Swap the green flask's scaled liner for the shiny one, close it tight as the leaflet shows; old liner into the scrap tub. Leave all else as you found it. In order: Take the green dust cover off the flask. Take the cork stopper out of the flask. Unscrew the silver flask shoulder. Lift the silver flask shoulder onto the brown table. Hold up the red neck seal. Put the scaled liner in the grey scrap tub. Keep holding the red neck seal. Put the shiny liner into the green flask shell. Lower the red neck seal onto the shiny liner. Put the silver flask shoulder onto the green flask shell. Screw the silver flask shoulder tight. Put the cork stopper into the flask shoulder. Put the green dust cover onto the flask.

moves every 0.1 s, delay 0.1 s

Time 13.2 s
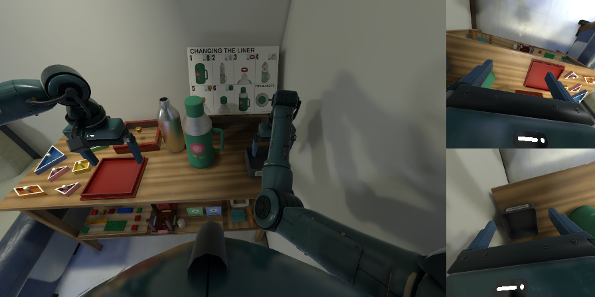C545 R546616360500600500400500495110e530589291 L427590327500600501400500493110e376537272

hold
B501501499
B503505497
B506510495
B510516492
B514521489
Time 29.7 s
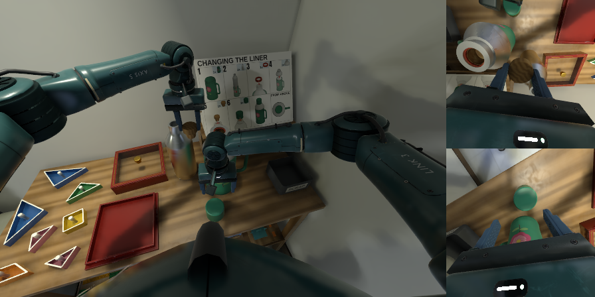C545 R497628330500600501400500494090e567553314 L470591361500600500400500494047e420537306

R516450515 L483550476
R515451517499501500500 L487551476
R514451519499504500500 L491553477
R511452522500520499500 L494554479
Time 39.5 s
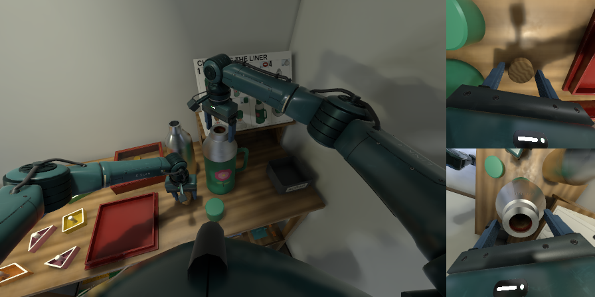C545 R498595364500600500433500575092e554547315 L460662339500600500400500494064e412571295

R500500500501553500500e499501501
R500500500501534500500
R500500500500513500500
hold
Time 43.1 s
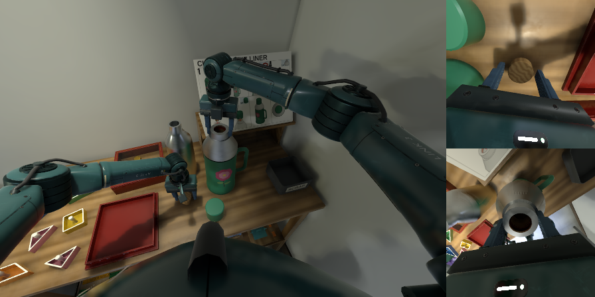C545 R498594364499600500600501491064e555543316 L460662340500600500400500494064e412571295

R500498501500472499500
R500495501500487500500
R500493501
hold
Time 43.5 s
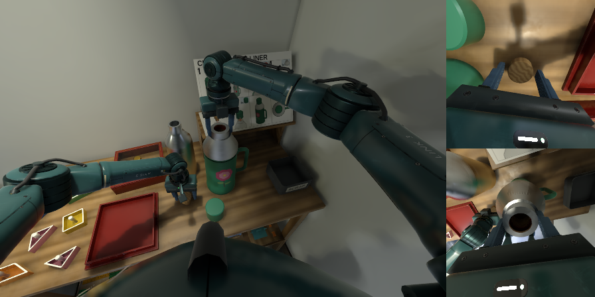C545 R498593364500600500597500526064e555542316 L460662339500600500400500494064e412571295

R499497500501500500500
hold
hold
R500490500 L500500500500500500508
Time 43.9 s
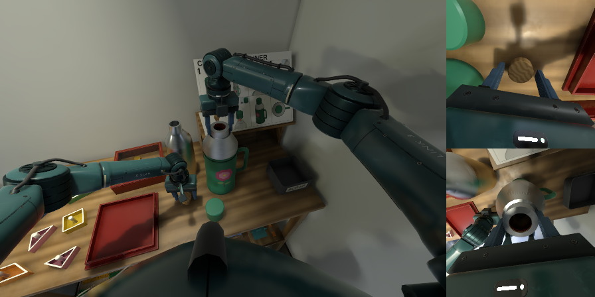C545 R498592364500600500597500526064e555541316 L460662339500600500400500494064e412571295

R500479500 L500499500
R500469500 L500490499
R500466500 L500479500
R500464500 L500464501502503500500
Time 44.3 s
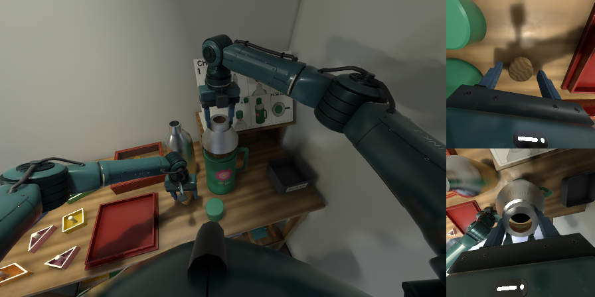C545 R498583364500600500597500526064e555538316 L460660339500600500400500494072e412570295

R501466499500502499500 L501454501503506500500
R507466494500513500500e506480499 L503447503504508500500
R515465488500526500500 L505447504504508499500
R528465481500537500500e534481497 L507447505504508499500
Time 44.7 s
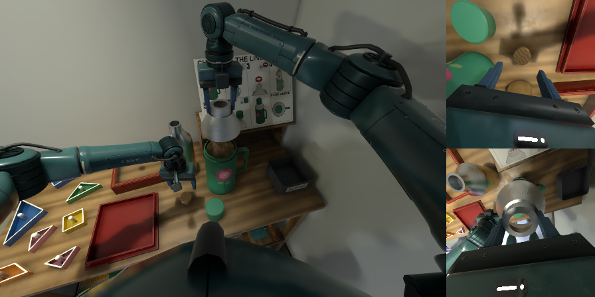C545 R500568363500600501599500514064e555530315 L461640340501600505400501502072e406561295

R536469475500543500500e545477493 L509447506504507500500
R541484471500545500500e554478488 L513448509504507500500
R542503469499545500500e555490486 L516449511504508499500
R538525473499545500500e550507487 L519451512504508499500
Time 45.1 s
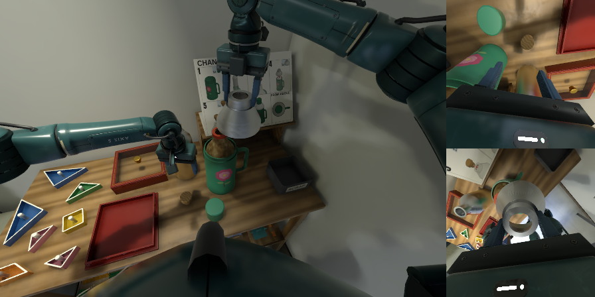C545 R516559351500600501585501448064e578521311 L467616344503599512401502514072e403548298

R531541478499546500500e541518489 L521452514504508499500
R523552483499546500500e532524491 L524455517504508499500
R517556487499547500500e523523493 L527458519504508499500
R513558490500547500500e516526495 L532462521504507500500
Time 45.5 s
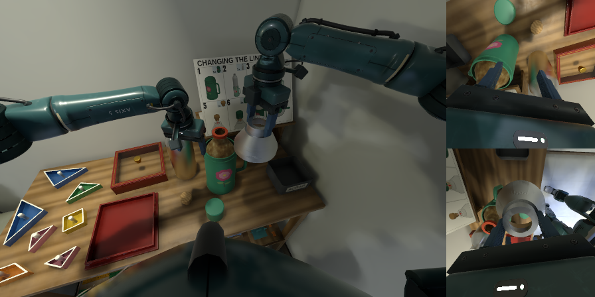C545 R526576343500600500543500410064e590527308 L475599350506598517403502524072e407542300

R511558492500546500500e512530496 L535467523504507500500
R508558494500546500500 L538475525504507499500
R507558495500546500500 L537486525504507499500
R505559495500546500500 L528500519504505499500
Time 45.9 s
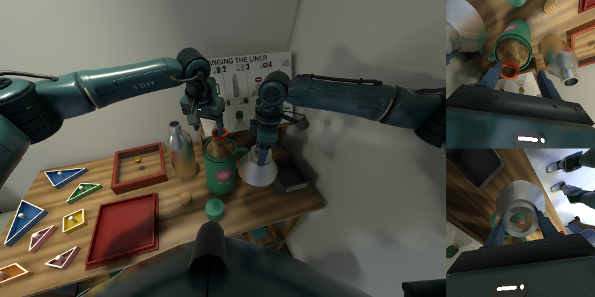C545 R530600341500600500478500402064e596539306 L490587360508597521406501534072e421536306

R504559497501546500500 L517509512503504499500
R502559497501546499500e497527498 L506510505
R501558498500546500500e493527499
R502557499500546500500e493529497
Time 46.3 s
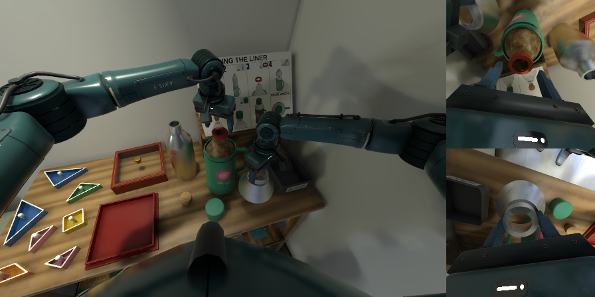C545 R531625339500600500423500437064e596551304 L496589364510597524408500539072e430537308

R502555499501544500500e491530496
R500546499501535500500e492525496
R500534500501523500500
R500522500500511500500
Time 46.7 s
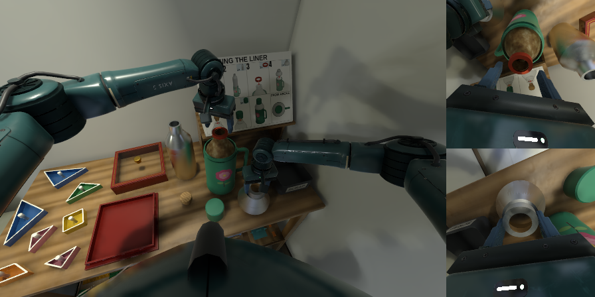C545 R532646339500600500401500488064e592563303 L496589364510597524408500539072e429537308

R500513500500504500500
hold
R500502500
hold
hold
R500500500
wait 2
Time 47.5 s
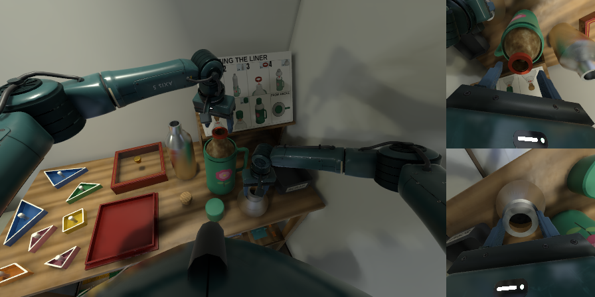C545 R532650339500600500400500494064e590566303 L496589364510597524408500539072e429537308

hold
R500500500500500500518 L501506502
L502512503
L503516503
L502514503
